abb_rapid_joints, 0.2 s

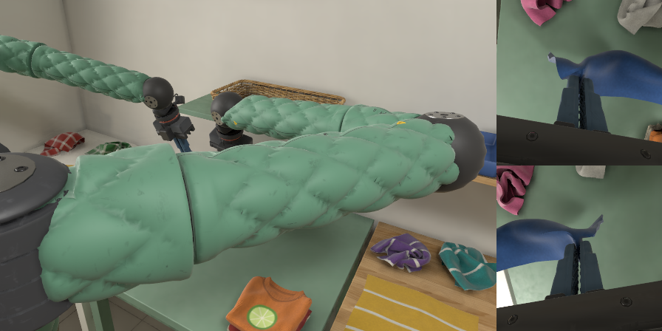R joints 90 39 -99 113 -112 69 80, 764 -54 1068, 34 14 -93, 2 -99 -14, 5. L joints 93 44 -103 115 69 -65 75, 765 118 1069, 34 -14 -93, -3 -99 14, 4. Torso joints 798. Base. Camera -31 -546 1558, 77 43 -46, 50 -87 3
T_ROB_R: MoveAbsJ [89.8,38.6,-98.7,113.2,-112.4,69.3,79.8], vmax, fine, tool0;
T_ROB_R: g_MoveTo 4.7;
T_ROB_L: MoveAbsJ [93.4,44.5,-103.1,114.9,69.5,-65.3,75.3], vmax, fine, tool0;
T_ROB_L: g_MoveTo 3.7;
Set_torso [798.3];
Set_base [0.0,0.0,0.0];

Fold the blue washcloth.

T_ROB_R: g_MoveTo 6.7;
T_ROB_L: g_MoveTo 5.8;
